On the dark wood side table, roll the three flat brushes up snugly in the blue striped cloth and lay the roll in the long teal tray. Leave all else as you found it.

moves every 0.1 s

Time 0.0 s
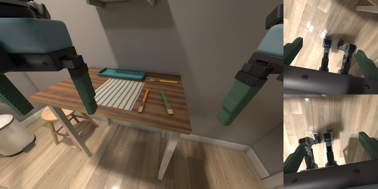C536 R552536276499600500600501501110e621512260 L466535282500600500600500499110e396510269 E499535

hold
R500498500e499503504 L500498500
R500492499e495507511 L500492499e502500504
R499486499e493504514 L500485499e504498506
R500480499501500500500e494494508 L500480499501500500500e505492505
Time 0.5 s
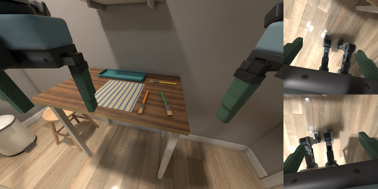C536 R552536277499600500600501501110e620518265 L466535283500600500600500499110e397514272 E499535

R500475499e497482500 L500476499e505487503
R500473499e497476496 L500473499e505484502
R500475500e498476495 L500475500e504483500
R500480501e500479495 L500480501e503484499
R500482500e500481496 L500482500e502483498
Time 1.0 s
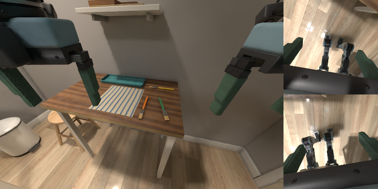C536 R552536281499600501600501501110e618520269 L466535287500600501600500499110e399519277 E499535

R500481500e500480496 L500481500e501481497
R500479500e499478496 L500479500e501479496
R500480501e499479496 L500480501e501479496
R500480501e499480496 L500480501e501479496
R500481500e499481497 L500481500e501481496
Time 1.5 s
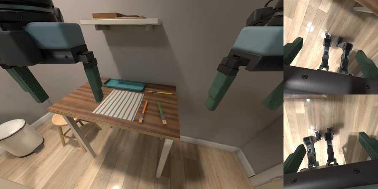C536 R552536285499600501600501501110e618521270 L466536291500600501600500499110e400519278 E499535

R500482500e499482497 L500482500e500482497
R500482501e500481497 L500482501e500482497
R500483501499500500500e500481497 L500483501499500500500e500482497
R500488501e501484497 L500488501e499484497
R500494501e501491498 L500494501e499491499
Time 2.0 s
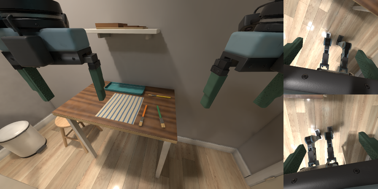C536 R552538288499600500600501501110e618521271 L466538294500600500600500499110e400520279 E499535

hold
L500500500
hold
hold
hold
R500500500 B501501499
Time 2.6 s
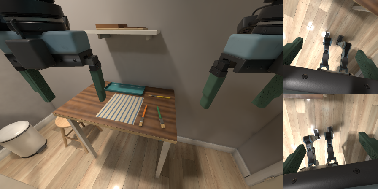C536 R552539288499600500600501501110e618521271 L466538294500600500600500499110e399520280 E499535

B504504498
B507509496
B511514493
B515518491
B518521489
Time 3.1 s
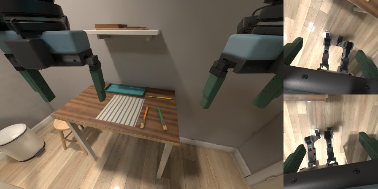C536 R552539288499600500600501501110e617521272 L466538294500600500600500499110e399520281 E499535

B521525487
B524528485
B526531484
B528533483
B529535482
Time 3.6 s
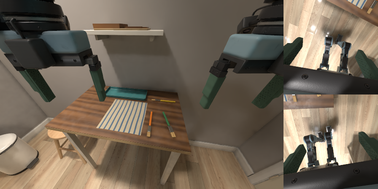C536 R552539288499600500600501501110e617521272 L466538294500600500600500499110e398520282 E499535

B530536481
B531536481
B532537481
B532537481
B531536481
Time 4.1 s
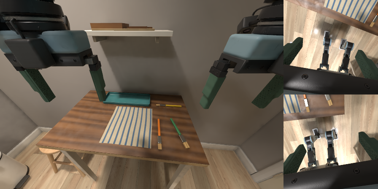C536 R552539288499600500600501501110e618521271 L466538294500600500600500499110e400520279 E499535

B529534482
B527533483
B525531484
B524528486
L500500500 B521524488
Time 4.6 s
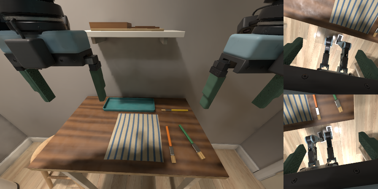C536 R552539288499600500600501501110e617521272 L467538294500600500600500499110e399520281 E499535

B518521489
B514517491
B511513493
B507509495
B504505498
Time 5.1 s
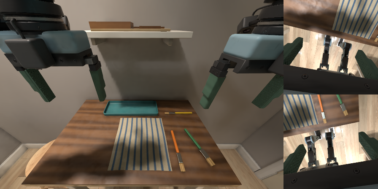C536 R552539288499600500600501501110e618521271 L466538294500600500600500499110e400520279 E499535

hold
hold
hold
hold
hold
E500503
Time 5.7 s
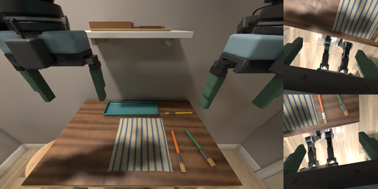C536 R552539288499600500600501501110e618521271 L466538294500600500600500499110e400520279 E499535

E501520
E503545
E504565
E504565
E502545
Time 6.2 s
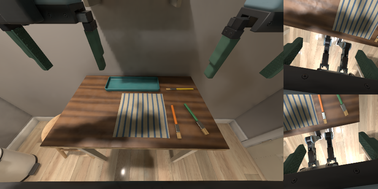C551 R553533289499600500600501499110e619516271 L467533297500600500600500498110e400515283 E500550

hold
hold
hold
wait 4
R499500500
R497501499499501501500
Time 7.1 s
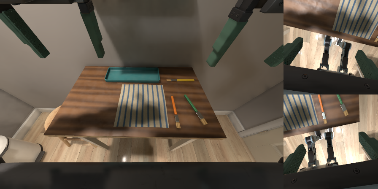C554 R553532290499600500600501499110e619515271 L468532297500600500600500498110e400514283 E500553

R494502498499502503500
R491504498498502504500
R488504497497503506500
R485505495496504507500
R483505494495505508500
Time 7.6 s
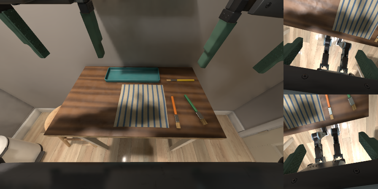C554 R548534288490599496599509493110e618516272 L468532297500600500600500498110e400514283 E500553

R480505492494506509500
R478505490492508510500e501504501
R476504488490509511500
R474502486488511512500
R473500483485512513500
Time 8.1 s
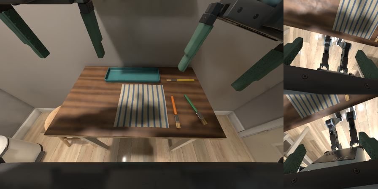C554 R535536282470594483593526475110e618520274 L468532297500600500600500498110e400514283 E500553

R472497481481514513500
R472493479478515513500
R473488478474517513500
R474483478470518512500e507512498
R475478480466518511500e506511498
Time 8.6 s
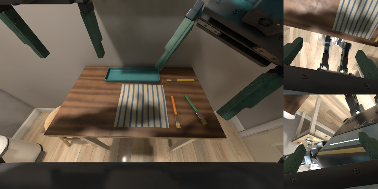C554 R520531271441570460573526437110e620526274 L468532297500600500600500498110e400514283 E500553

R477474483462519509500
R479470487459519507500
R481467493456519506500
R483465501452518505500
R487466508449517503500
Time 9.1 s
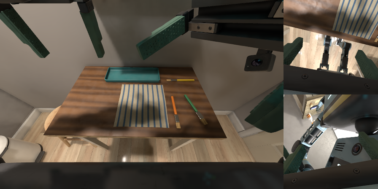C554 R510516266419527448547479415110e623533274 L468532297500600500600500498110e400513283 E500553

R490467517446515502500
R492471525444514501500
R494476533443513501500
R497483539443512501500
R500491545444512501500
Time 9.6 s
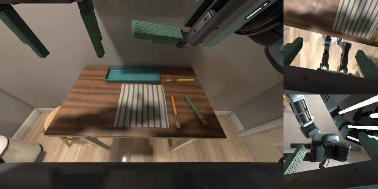C554 R505500281406475476531408476110e626540271 L468532297500600500600500498110e400513283 E500553

R502499549447512502500
R505506552450513502500
R508513552454515502500
R511521550457516501500
R514529547458516501500
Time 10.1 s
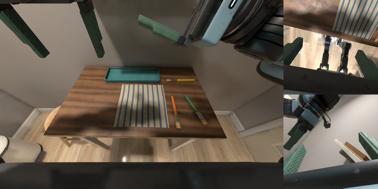C554 R509505308408472528539424551110e628546269 L468532297500600500600500498110e400513283 E500553

R516535543459516500500e504503495
R518542537460516499500
R521547530461517499500
R523552523462517498500
R524553515463516498500
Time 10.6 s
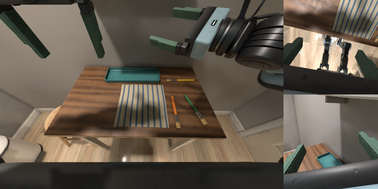C554 R520529327423508563560475576110e631548266 L468532297500600500600500498110e400514283 E500553

R525554507464516497500e503505496
R526554500465516496500
R527552493467516495500
R527550487469516493500
R527546482471515493500e502504497
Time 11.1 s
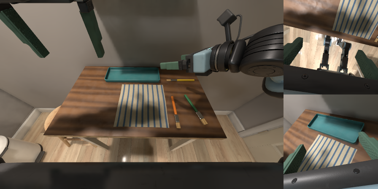C554 R534557325445555563581516557110e633549263 L468532297500600500600500498110e400513283 E500553

R528541479473514493500e502504496
R528538476474513492500e501503497
R527533473476512491500e502502497
R526528472478511491500e500502498
R525523472480511491500e502501497
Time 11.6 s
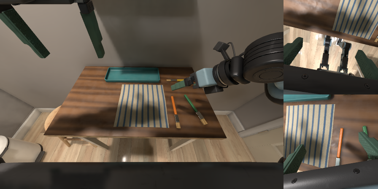C554 R548577312468586540594523525110e634552261 L468532297500600500600500498110e400514283 E500553

R523520473482510491500e501501498
R522516474484508490500e501502499
R521512475485507491500e502502498
R519509477487507492500e501501498
R517507480489506492500e501501499
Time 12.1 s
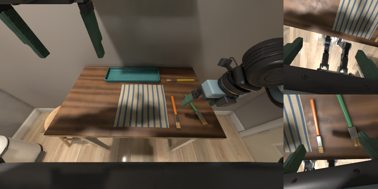C554 R560585298487598516599512504110e635552259 L468532297500600500600500498110e400514283 E500553

R515505482490504493500
R513504485491503494500
R510502488493503495500
R508502490495502496500
R506501493497502497500
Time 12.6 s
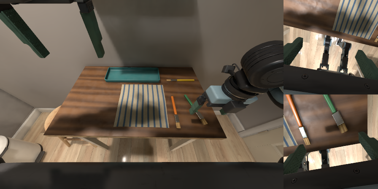C554 R566587290498600502600502497110e636552258 L468532297500600500600500498110e400513283 E500553

R503501495498501498500
R501500498
hold
hold
R495503504500500500478 L496512499500509500483e491501495
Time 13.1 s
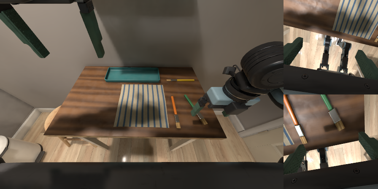C554 R567588289500600500600500496109e636552258 L467532297500600500600500496110e400514283 E500553

R489506509500500500460 L491527498500520500466e482504490
R481509514500500500464 L485542497500532500500e474507485
R476511517500500500460 L482553496500541500467e471515485
R474512518500500500471e479504524 L480557495500545500500e473528489
R475512519500500500477e479501523 L480558495500545500479e475537492
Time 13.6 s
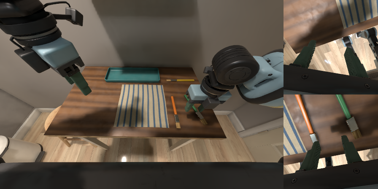C554 R556593297500600500600500496038e627555269 L459559295500600500575500434054e387521277 E500553

R477511517e480502520 L480558495500545500500e477539490
R481510514 L480558495500545500486e478537487
R488506509e492503508 L481556496500544500500e481534485
R495502504e495502504 L483551496500541500500e485528484
R499500501 L488536496500529501500
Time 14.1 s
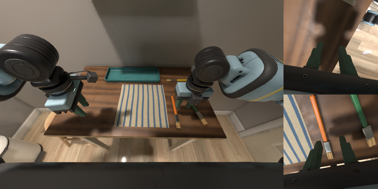C554 R549596302500600500600500496036e620556276 L449586293501600500511500401033e376540270 E500553

L493520498500516501500
R500500500 L498508500500507500500
L499502500
hold
hold
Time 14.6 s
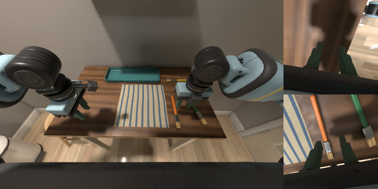C554 R549596303500600500600500496036e620556276 L447591293500600500496500400033e374543268 E500553

R495505500
R490511501
R489516501
R492519501
R496521500
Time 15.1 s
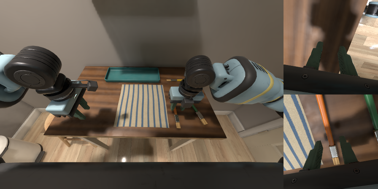C554 R545604303500600500600500496036e617560278 L447591293500600500496500400033e374543268 E500553

R499520500
R500515500
R500510500
R500505500500499500500
hold
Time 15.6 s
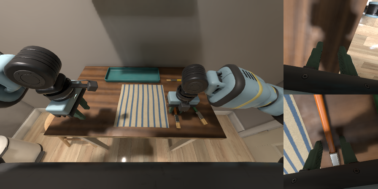C554 R544610303500600500600500497036e617563277 L447591293500600500496500400033e374543268 E500553

hold
R500501500500500500464
hold
hold
hold
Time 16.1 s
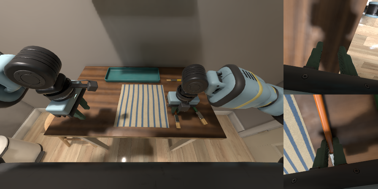C554 R544610303500600500600500497011e617564277 L447591293500600500496500400033e374543268 E500553

hold
R501501500
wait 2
R501491500
R500481500
R494473501500494500500
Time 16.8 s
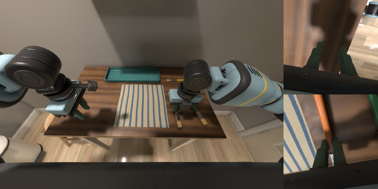C554 R544605303500600500600500498011e617562277 L447591293500600500496500400033e374543268 E500553

R487473503500486500500e489485512
R475483505500474500500e480489517
R466495506500463500500e470496520
R461501507500457500500e463498521
R459502508500456500500
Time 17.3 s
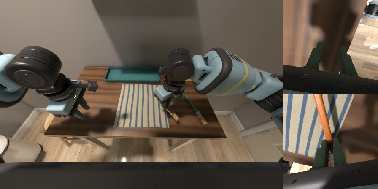C554 R528599306500600500583500556011e604557287 L447591293500600500496500400033e374543268 E500553

R459503507500455500500
R460503507500455500500
R460503507500455501500
R462505507500458501500
R472512505501468500500
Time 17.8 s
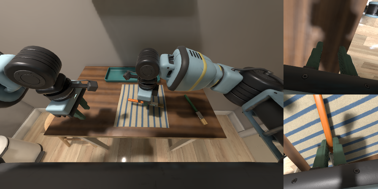C554 R509601310500600499523501597011e583557295 L447591293500600500496500400033e374543268 E500553

R483518503501480500500
R493520501500490501500e494506500
R498518500500497501510
R500511500500500500508
hold
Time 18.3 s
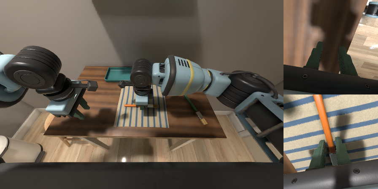C554 R504609311500600500504500600019e579560295 L447591293500600500496500400033e374543268 E500553

hold
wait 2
R501490500
R503481502500500500504
R514478511
R528481521500499500503
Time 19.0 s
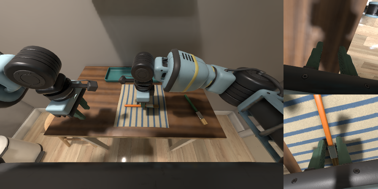C554 R507603313500600500504500600023e581557295 L448591293500600500496500400033e374543268 E500553

R542488531
R551495538500499500504
R555498541500499500500
R556498541500498500503e528492491
R556498540e523491492
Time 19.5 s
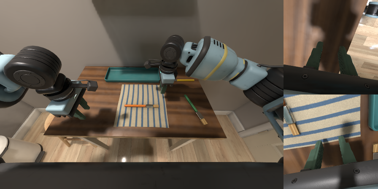C554 R534599332499600500501500600033e598554290 L447591293500600500496500400033e374543268 E500553

R555497540500499499503e517494493
R555498540500499499500e512495495
R553499539e507494497
R542499530501499500500
R528498520
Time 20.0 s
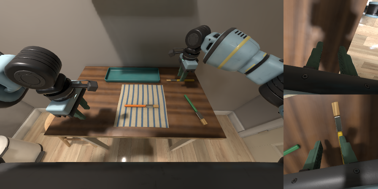C554 R562598352499600500500500600036e604551288 L447592293500600500496500400033e374543268 E500553

R513499510500499499500
R503500504
hold
R500500500
R500501500
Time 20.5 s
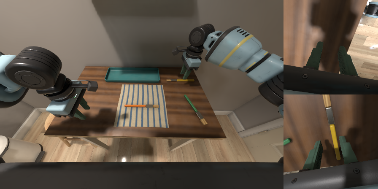C554 R565598355500600500499500600036e603550288 L447592293500600500496500400033e374543268 E500553

R498507502501501500500
R496515503
R496522504500502500500
R497525504
R498523502
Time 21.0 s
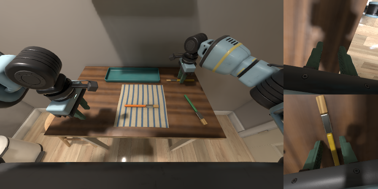C554 R564608356500600500501500600036e601555289 L447592293500600500496500400033e374543268 E500553

R499518501
R500511500
R500508500500500500464
hold
hold
